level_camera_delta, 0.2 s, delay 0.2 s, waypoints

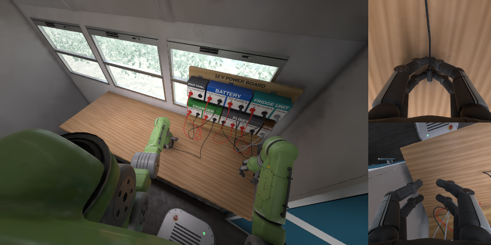R 316 631 201, 0 100 1, -79 0 61, 26, tips 19 -21 147, 18 21 147, -18 21 147, -18 -21 146. L -113 836 480, 8 100 -3, -41 0 -91, 0, tips 18 6 147, 18 -8 147, -18 -13 146, -18 14 146. Base. Camera 853, 0 76 65, 100 0 0

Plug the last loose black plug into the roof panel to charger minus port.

R500500500500500500499i500500500m500500500r500500500 L500507499500500502500t500461467i500551450m500554452r500445452 B500500500
